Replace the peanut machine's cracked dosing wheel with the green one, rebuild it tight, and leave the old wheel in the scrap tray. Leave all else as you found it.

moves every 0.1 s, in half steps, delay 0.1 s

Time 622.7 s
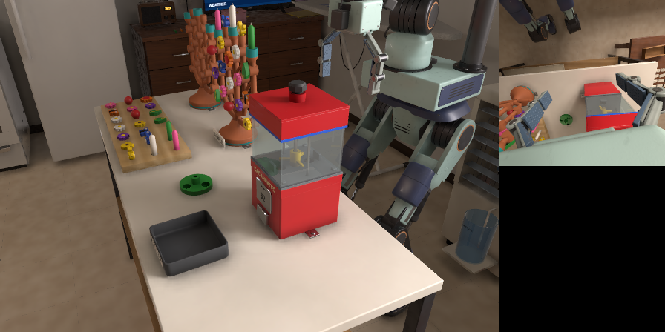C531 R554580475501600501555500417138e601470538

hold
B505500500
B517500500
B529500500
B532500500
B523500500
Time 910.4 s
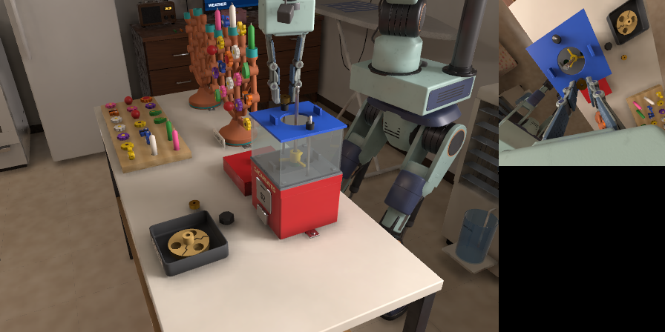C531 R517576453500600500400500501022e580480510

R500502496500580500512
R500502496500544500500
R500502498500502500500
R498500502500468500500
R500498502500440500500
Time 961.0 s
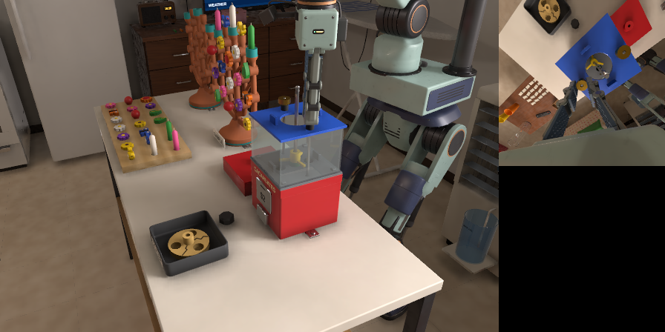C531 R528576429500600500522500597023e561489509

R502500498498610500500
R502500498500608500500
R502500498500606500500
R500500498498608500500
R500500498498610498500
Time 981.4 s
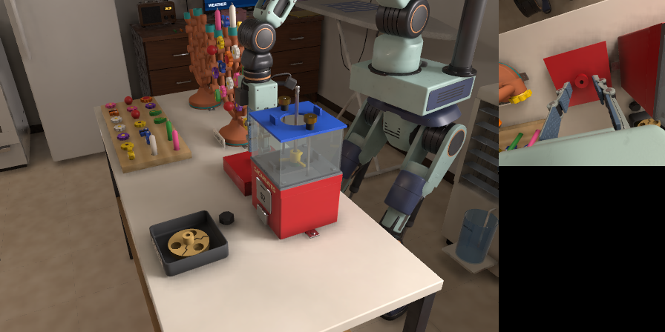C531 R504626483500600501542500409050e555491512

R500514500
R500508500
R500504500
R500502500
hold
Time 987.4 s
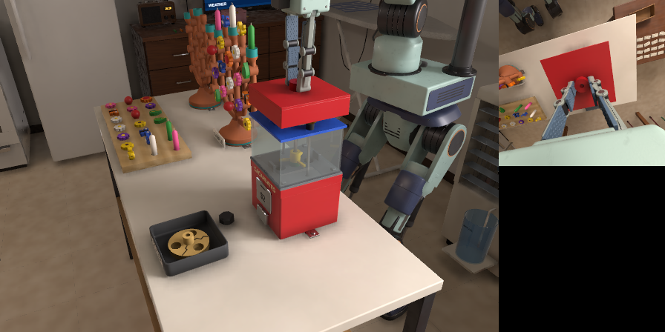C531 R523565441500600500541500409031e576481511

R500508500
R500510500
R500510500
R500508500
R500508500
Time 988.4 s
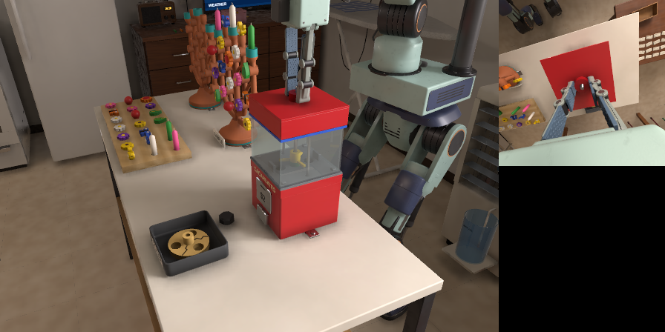C531 R523570441500600500541501409031e575482510

R500502500
hold
hold
R500500500500500500519
R500498500
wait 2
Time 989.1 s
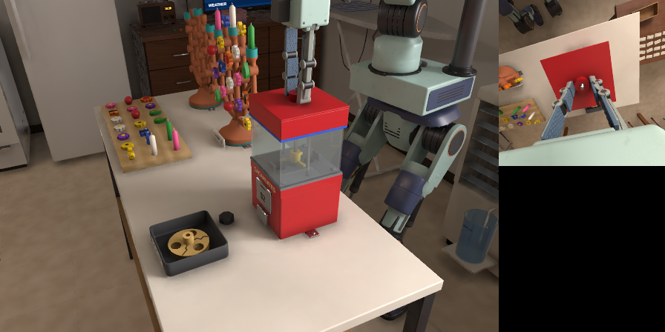C531 R523570441499600501541501409049e575482510

R500490500
R500482500
R500474500
R500470500500498500500
R496472498500490500500
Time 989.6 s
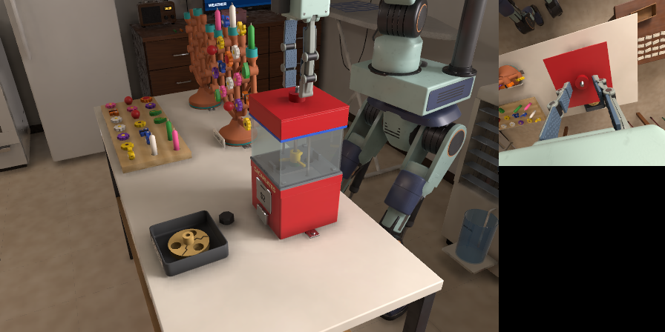C531 R523564441499600500542501409050e576481511

R490478499500478500500
R481486496500462500500
R475490495500448500500
R469492496502434500500
R467494496502426500500
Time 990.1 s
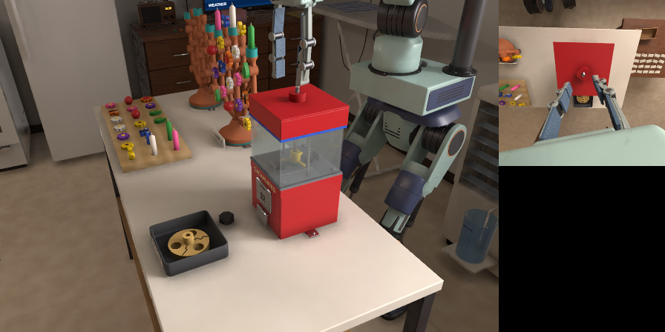C531 R517560440500600501575501434050e571483510

R467496492500424500500
R465498492500424500500
R465498494500424500500
R465500494500424502500
R467500494500424502500
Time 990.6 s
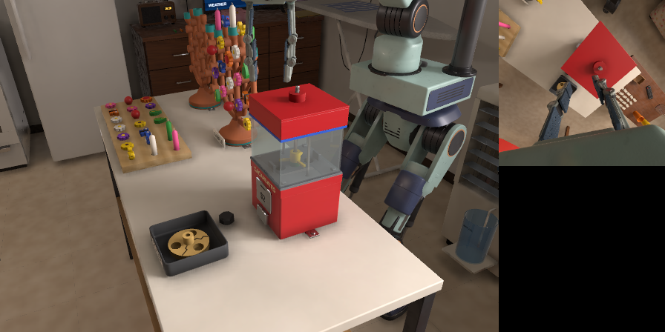C531 R508559438500600500600500500050e562489507

R465502492500422500500
R465506492500424500500
R465510494500424502500
R467514494500422502500
R465520494500424500500
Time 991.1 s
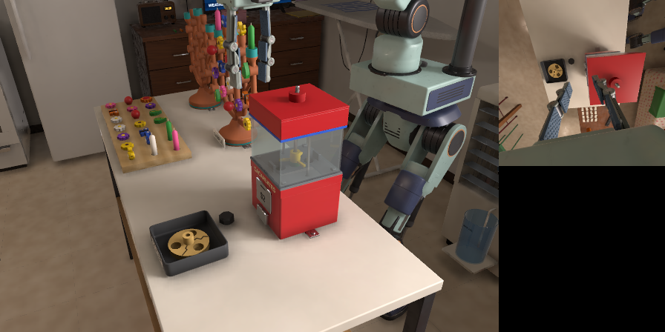C531 R498561437500600500574500567050e554497505

R465532492500426500500
R467542494500430500500
R471558495500438502500
R473572495500444502500
R479586494500452500500
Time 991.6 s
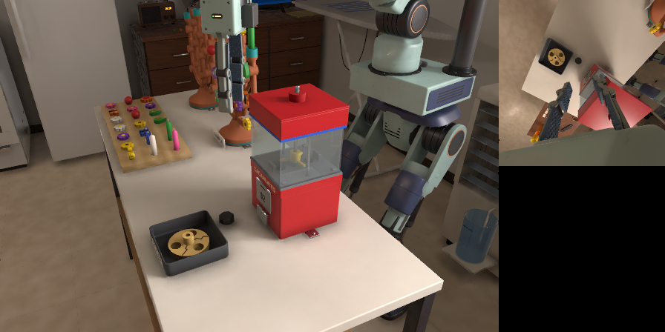C531 R490575435500600501519499598050e546507502

R481594496498460500500
R483600496498466502500
R486602498500472502500
R490602497500480500500
R494598499500488500500
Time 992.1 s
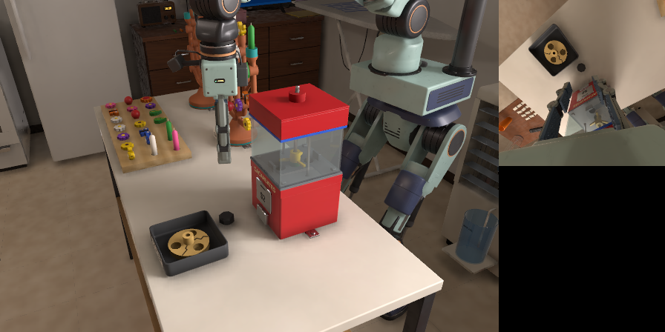C531 R486603434500600501489499599050e540516501

R498594498
R500592498498498502500
R500580500
R498568502
R498552500
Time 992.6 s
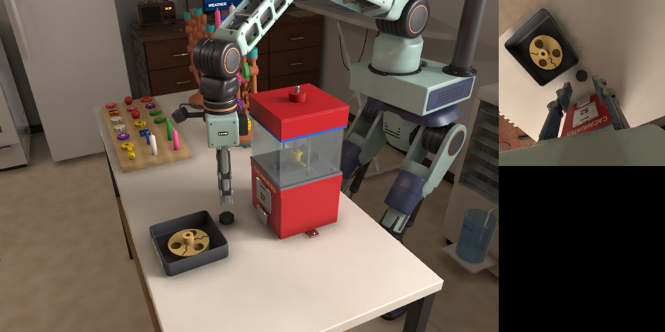C531 R485626435500600500486500599050e536525500

R500534498500500500500
R500518498
R500504500
hold
hold
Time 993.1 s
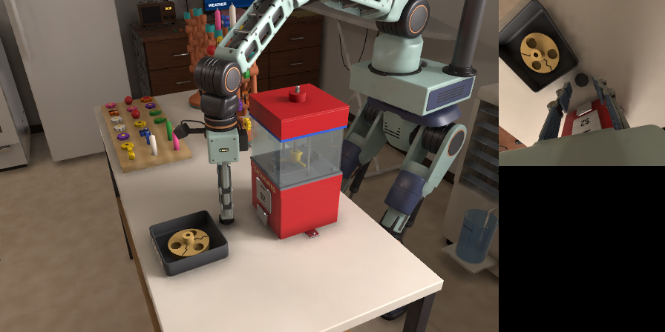C531 R486631434500600500486500599050e535527499

hold
R500508500500502500500
R500518500
R500526500500502500500
R500530498500502500500
R498524498500502500500
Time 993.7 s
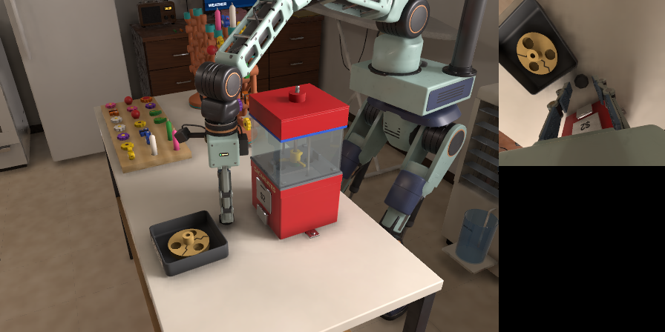C531 R486635434500600500488500599050e535530498

R498516500
R500510502
hold
R500502500
R500500500500500500472
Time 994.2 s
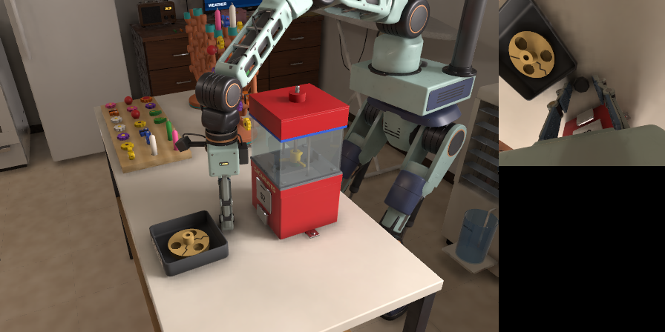C531 R485638434500600500488500599050e534532498

hold
hold
hold
hold
hold
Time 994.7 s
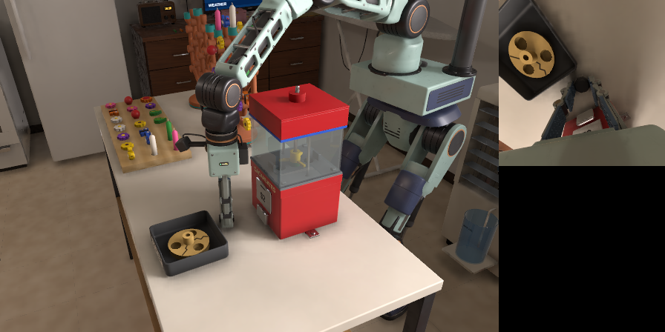C531 R485639434500600500488500599032e534532498

hold
hold
R500492500
R500480500
R500462500
R500446500
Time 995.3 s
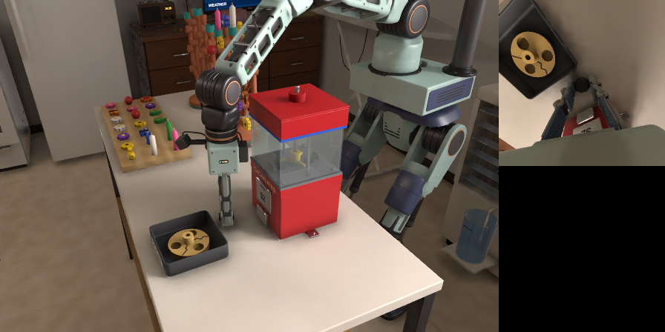C531 R485635434500600500488500599032e535529498

R500428500
R502418500
R502408500
R500406500
R500406500
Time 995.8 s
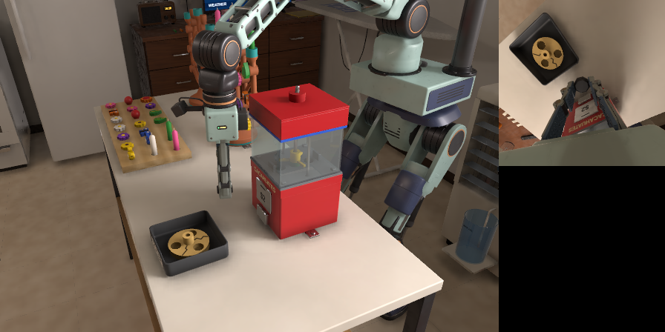C531 R485614434500600500488500599032e538518501

R500406500
R502404500
R504406500
R512404503500506498500
R525400505500512500500
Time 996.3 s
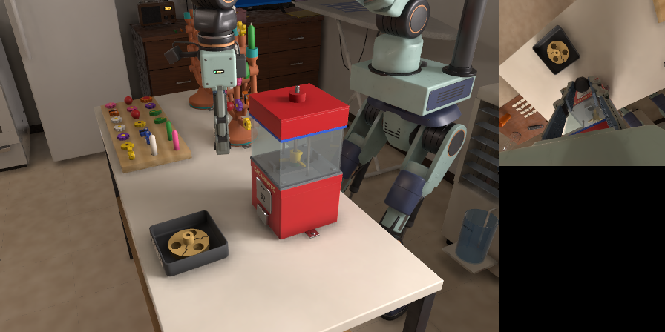C531 R486588434500600500489500599032e543511502

R541408509500518500500
R556414512500524498500
R568432514502530498500
R576448515502536498500
R580462515500538500500
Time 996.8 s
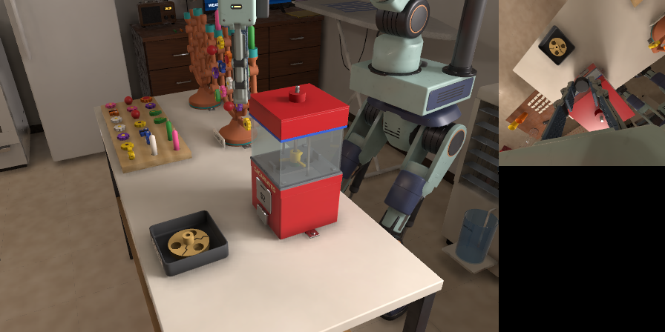C531 R500565437500600500512500599032e554494509

R580472515500536500500
R572486514502532498500
R562494511502528498500
R543500509500522498500
R531502506500514498500
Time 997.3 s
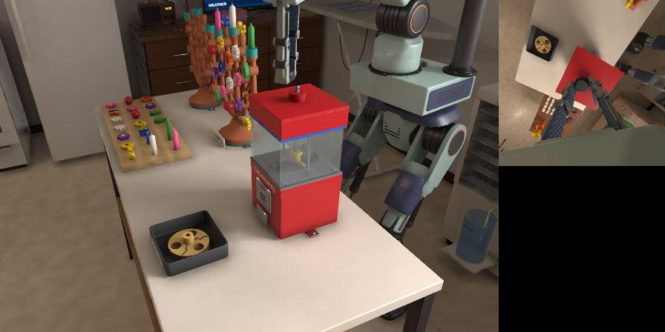C531 R520560441499600500542500591032e566483516

R515504504500506498500
R504506500
hold
hold
hold
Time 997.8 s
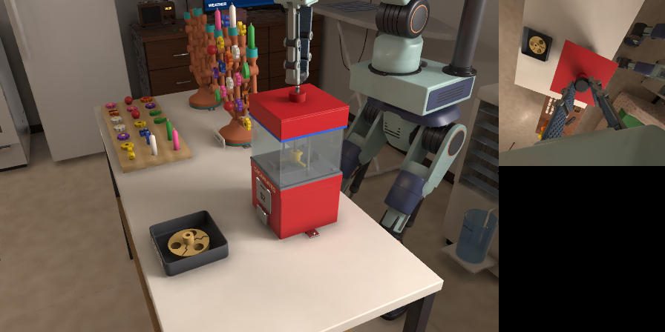C531 R522561441500600500546500589032e567482516

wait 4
R500502500
R500506500
R502510500
R500510500
R500508500
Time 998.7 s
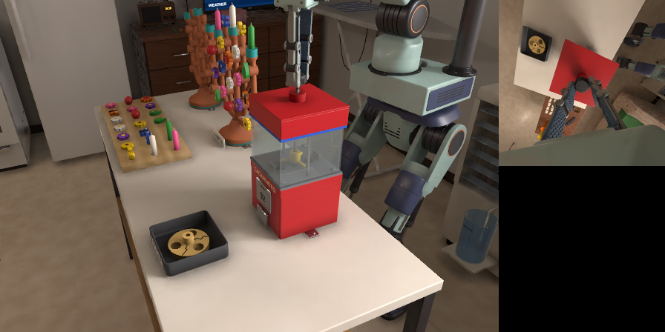C531 R523562441500600500546500589032e567482516

R500510500
R500510500
R500510500
R500508500
R500500500
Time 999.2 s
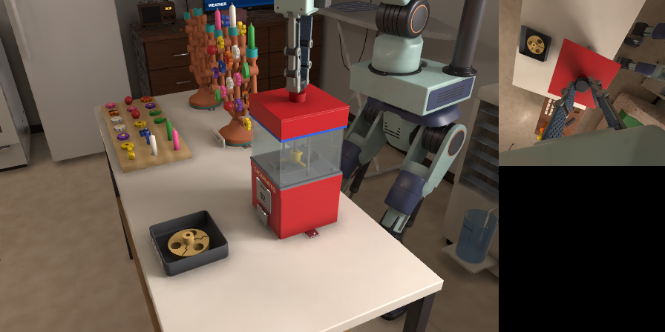C531 R523564441500600500546500589032e567482516

hold
hold
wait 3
R498500500500528500500
R498500500500560500500
R500500500500584500500
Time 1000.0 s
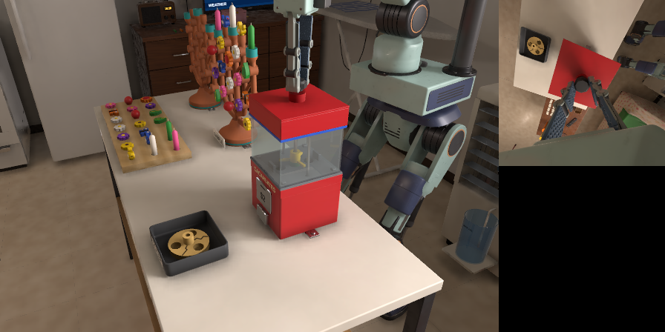C531 R523564441500600500558499581032e568482516

R500500500500598500500
R500500500498604500500
R500500500498604500500
R500500500498604500500
R500500500498604500500
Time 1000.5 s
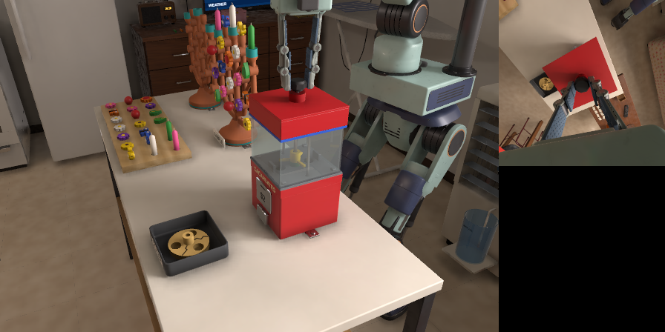C531 R523564441500600500600500501032e572481513

R500500500498606498500
R500500500498606498500
R500500500498606500500
R500500500498608498500
R500500500498608498500
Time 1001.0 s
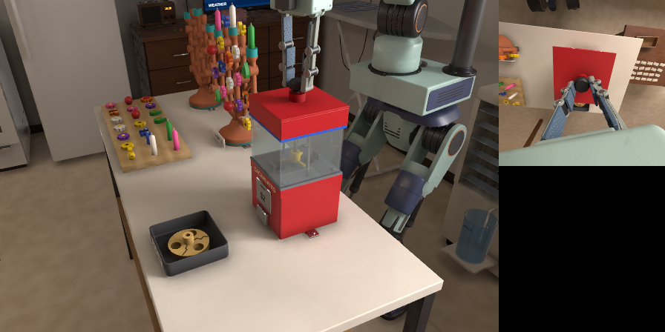C531 R523564441500600501555501416032e575481510

R500500500498606500500
R500500500498604500500
R500500500496604498500
R500500500496604500500
R500500500496606500500
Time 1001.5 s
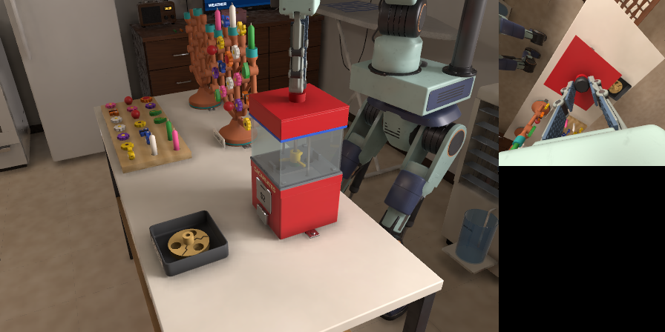C531 R523564441500600501459501409032e578482508

R500500500496606500500
R500500500496606500500
R500500500496604500500
R500500500498602500500
R500500500498594500500
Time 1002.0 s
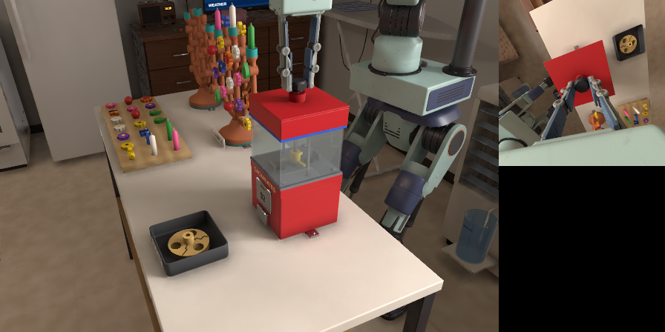C531 R523564441501600500401501486032e582482505

R500500500500576500512
R500500500500542500500
R500500500498502500500
R500500502498468502500
R498500500500442502500
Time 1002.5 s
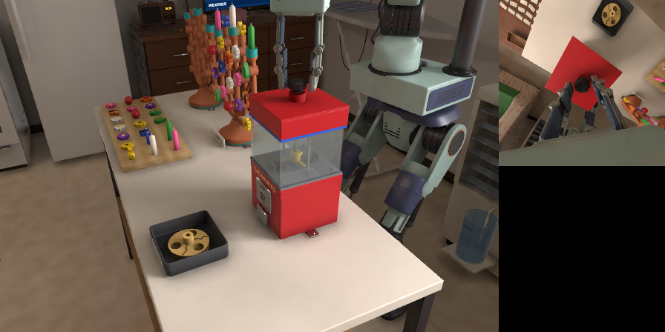C531 R523564441500600500403500524044e583482505

R500500498500418500500
R500500500500400500500
R500500502500396502500
R500500500500394502500
R500500498500394500500
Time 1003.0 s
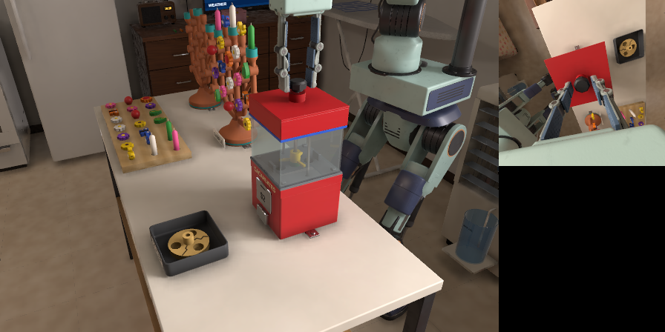C531 R523565441500600500418500443044e580481507

R498500500502394500500
R500500500500394502500
R500500500500396502500
R500498502500394500500
R500500500502394500500
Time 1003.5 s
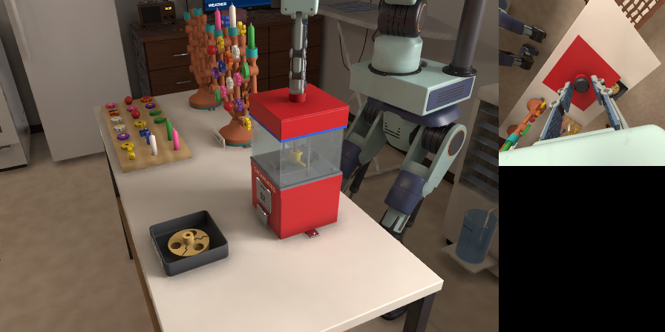C531 R523564441500600500504500400044e576481510

R500500500500392500500
R500500500500394500500
R498500500500396502500
R500500500500396502500
R500500500500394500500
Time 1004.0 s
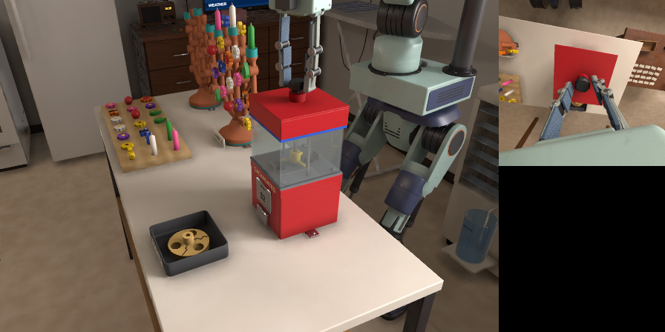C531 R522565441500600500587500450044e573481513

R500500500500394500500
R500502500500394502500
R502500500500394502500
R500500500502394502500
R498500500502396500500
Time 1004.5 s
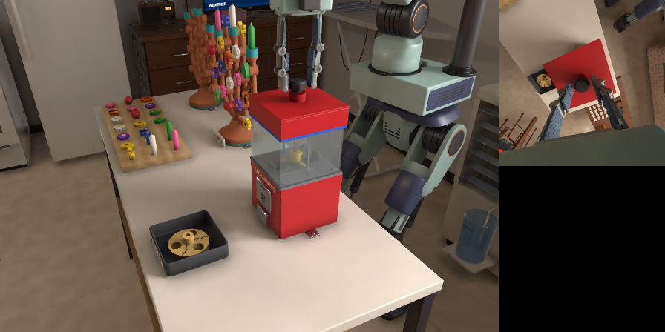C531 R523564441500600500588500547044e569482515

R500500500500394500500
R500500500500394500500
R500500500500394502500
R500502500500396502500
R500500502500404500500
